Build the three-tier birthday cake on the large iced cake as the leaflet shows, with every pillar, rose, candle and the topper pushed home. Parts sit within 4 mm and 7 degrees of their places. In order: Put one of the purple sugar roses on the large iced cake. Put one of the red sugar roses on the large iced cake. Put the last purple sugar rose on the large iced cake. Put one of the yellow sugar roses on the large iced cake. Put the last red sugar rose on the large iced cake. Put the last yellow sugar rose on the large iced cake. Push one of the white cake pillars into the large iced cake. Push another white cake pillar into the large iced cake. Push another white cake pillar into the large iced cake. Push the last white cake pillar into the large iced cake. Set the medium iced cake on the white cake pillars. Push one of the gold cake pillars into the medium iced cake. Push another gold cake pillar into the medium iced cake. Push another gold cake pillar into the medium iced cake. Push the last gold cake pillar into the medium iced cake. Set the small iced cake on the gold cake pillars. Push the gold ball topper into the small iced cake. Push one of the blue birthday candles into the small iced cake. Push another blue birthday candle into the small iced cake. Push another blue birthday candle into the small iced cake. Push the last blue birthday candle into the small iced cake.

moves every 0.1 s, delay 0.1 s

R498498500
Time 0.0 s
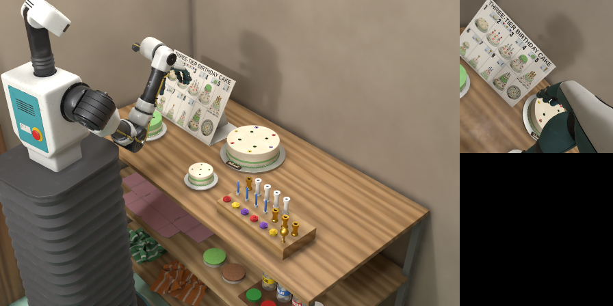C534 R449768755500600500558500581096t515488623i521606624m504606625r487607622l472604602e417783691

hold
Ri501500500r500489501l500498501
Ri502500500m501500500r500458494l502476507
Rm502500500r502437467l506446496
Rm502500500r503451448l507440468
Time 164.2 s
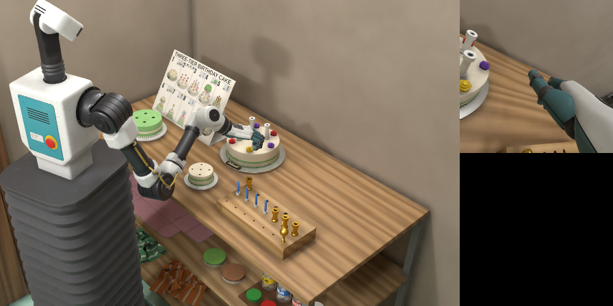C534 R520811709523597501594478524000t564595580i523581605m505584611r487579606l468569591e444802642

R487501443501511492500
R487501443501511493500
R487501443501511493500
R488502445501511492500
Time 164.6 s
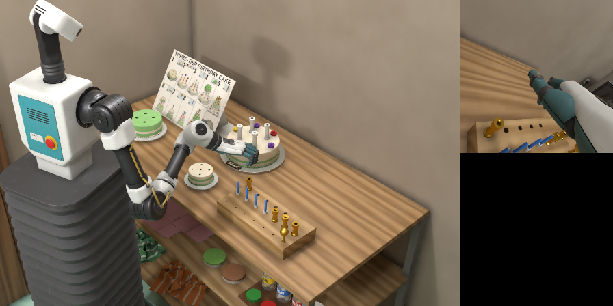C534 R515812683534594499594466507000t564595580i523581605m505584611r487579606l468569591e439802612

R489503448501510492500
R489504453501509494500
R491504460501508495500
R492506468501507496500
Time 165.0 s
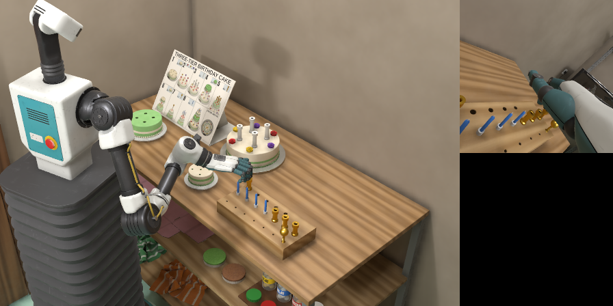C534 R512813662543590496590457494000t564595580i523581605m505584611r487579606l468569591e439794590

R494507476500505496500
R496507485500503498500
R498503494499502499500
hold
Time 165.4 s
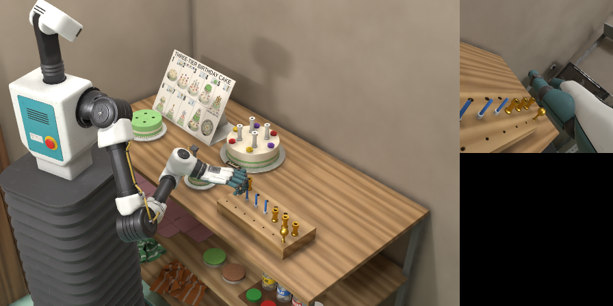C534 R510816652547588494587453488000t564595580i523581605m505584611r487579606l468569591e438790583

hold
R500499502500500500500
hold
hold
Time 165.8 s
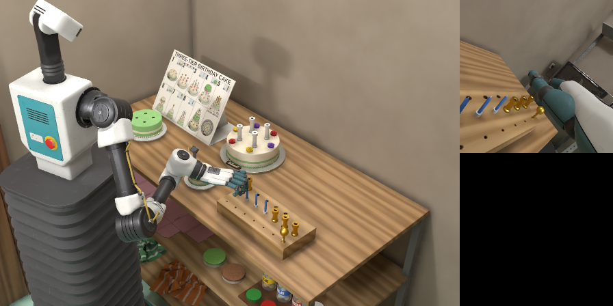C534 R510816652547588493587453487000t564595580i523581605m505584611r487579606l468569591e437790584

hold
hold
R500499503
R500499504
hold
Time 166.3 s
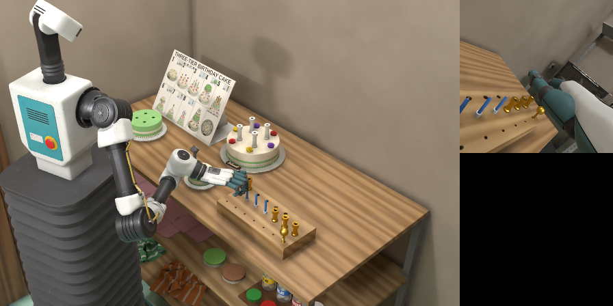C534 R510816652547588493587453487000t564595580i523581605m505584611r487579606l468569591e437790584

hold
hold
B500501501
B501502505
R499499502 B501505513
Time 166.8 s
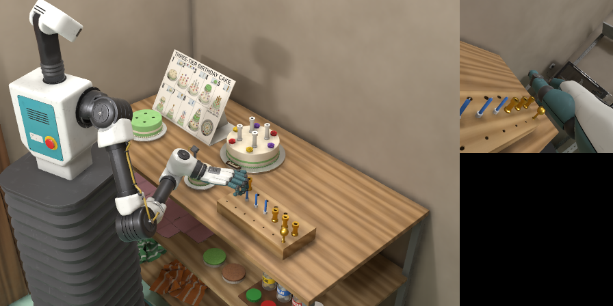C534 R510816653547588494587453487000t564595580i523581605m505584611r487579606l468569591e437790585

B502509522
B503514531
B505517539
B505520547
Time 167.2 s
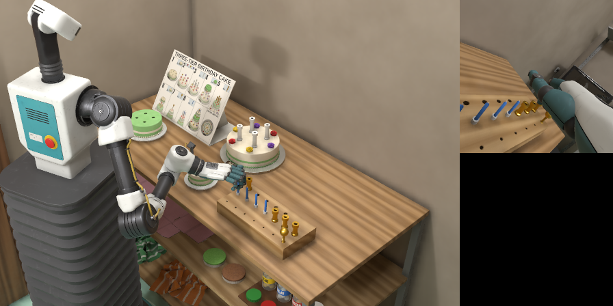C534 R506816665547588497588453494000t564595580i523581605m505584611r487579606l468569591e438791594

B506523554
B506526561
B507528566
B507530571
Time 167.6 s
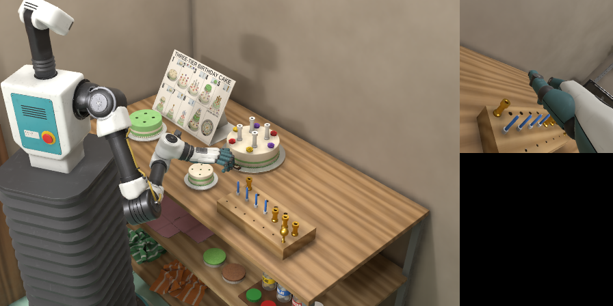C534 R495816689547588503588453506000t564595580i523581605m505584611r487579606l468569591e438791607

B507532576
B507534579
B507535582
B508536584
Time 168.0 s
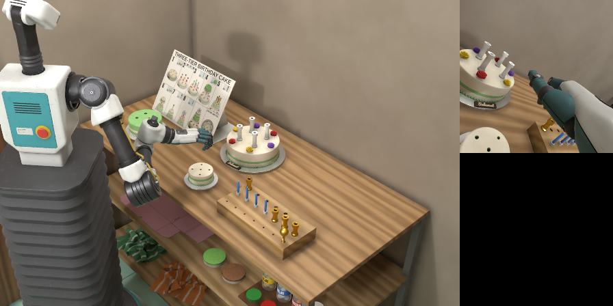C534 R473816723545588513585453525000t564595580i523581605m505584611r487579606l468569591e435791630

B508536585
B508537585
B507537586
B507535583
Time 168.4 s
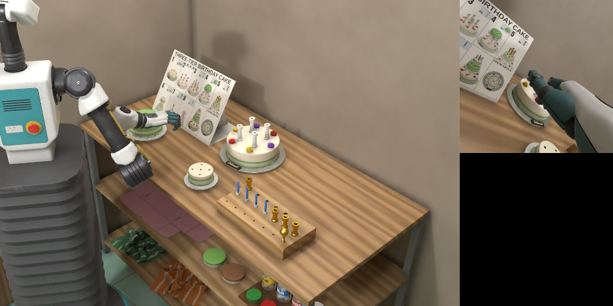C534 R439816754540588524576453545000t564595580i523581605m505584611r487579606l468569591e425791654

B507534581
B507533576
B507531572
B507529568
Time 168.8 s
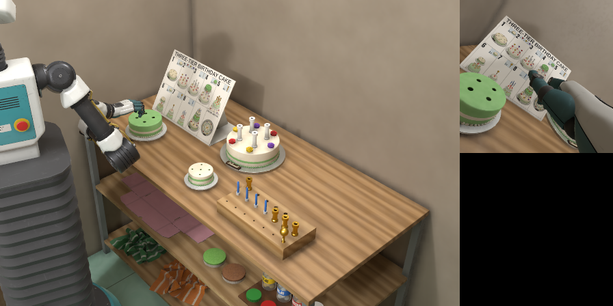C534 R395816776533588534561453564000t564595580i523581605m505584611r487579606l468569591e406791678

B506526562
B505524556
B505520548
B505517540
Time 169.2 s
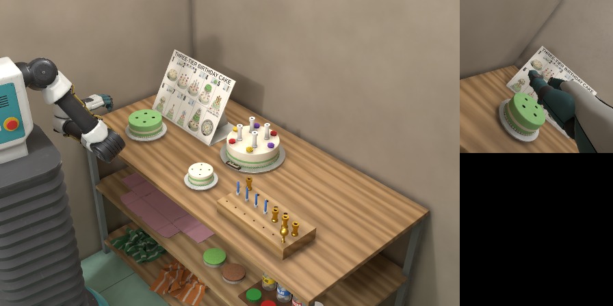C534 R364816784526588539549453573000t564595580i523581605m505584611r487579606l468569591e393791690

B504514533
B502510525
B502507516
B501503507
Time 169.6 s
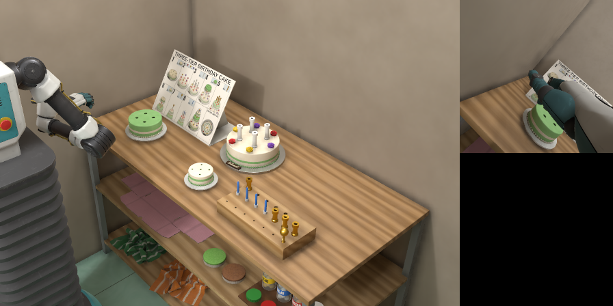C534 R347816786523588541542453577000t564595580i523581605m505584611r487579606l468569591e386790694

hold
hold
hold
hold
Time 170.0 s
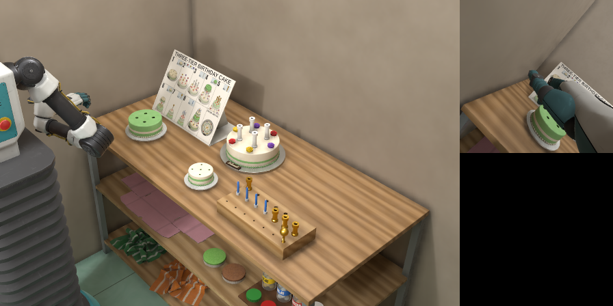C534 R347816786522588541542453578000t564595580i523581605m505584611r487579606l468569591e386790694

hold
hold
hold
hold
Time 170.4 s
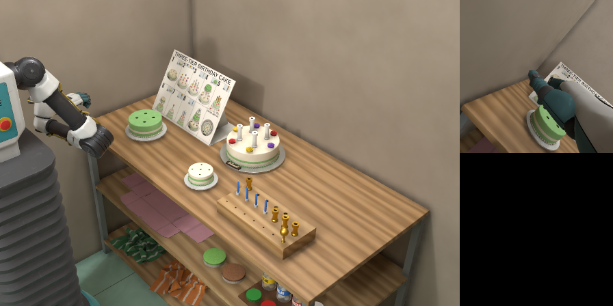C534 R346816786522588542542453578000t564595580i523581605m505584611r487579606l468569591e386791694

R503497510
R509496520
R516499532
R522504538
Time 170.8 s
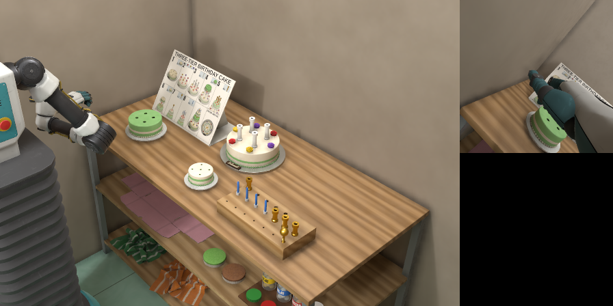C534 R349815791522588542542453578000t564595580i523581605m505584611r487579606l468569591e392784704

R527507542
R531510543
R536512541
R539513538
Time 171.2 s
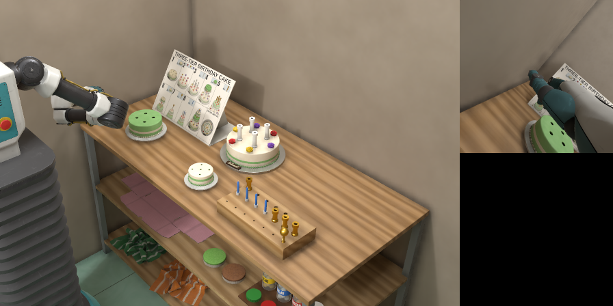C534 R361820808522588541542453578000t564595580i523581605m505584611r487579606l468569591e401768720

R541513534
R544514530
R547515525
R550516521
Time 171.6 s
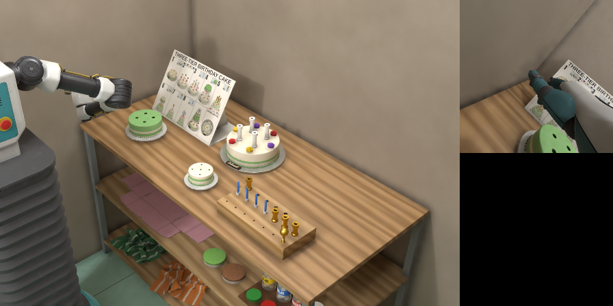C534 R378826822522588541542453578000t564595580i523581605m505584611r487579606l468569591e403758728

R552517516
R552517511
R551517506
R547516504
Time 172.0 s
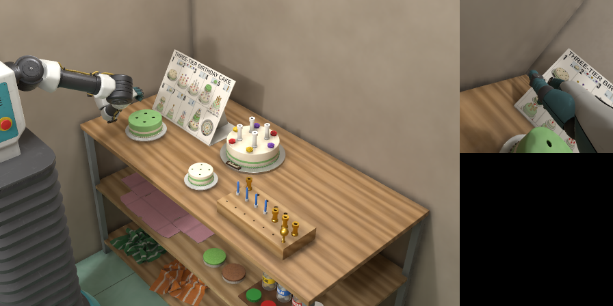C534 R399833829522588541542453578000t564595580i523581605m505584611r487579606l468569591e403758727

R541514501
R535513499
R526511498
R519511498
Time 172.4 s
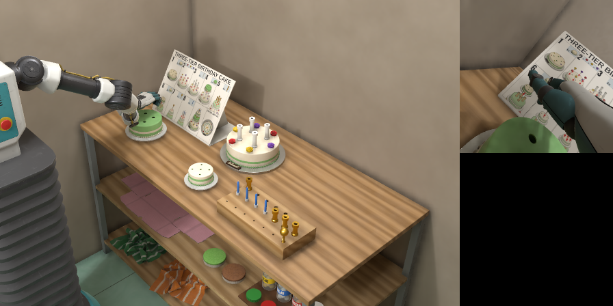C534 R415840830522588541542453578000t564595580i523581605m505584611r487579606l468569591e401763725

R509506499
hold
hold
R498497499
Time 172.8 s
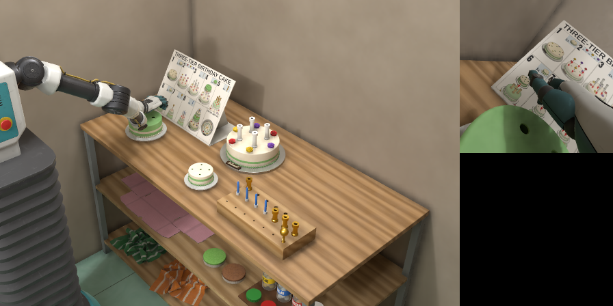C534 R419843830522588541542453578000t564595580i523581605m505584611r487579606l468569591e400766725

hold
R498502500
R497509500
R497515500
R497517499
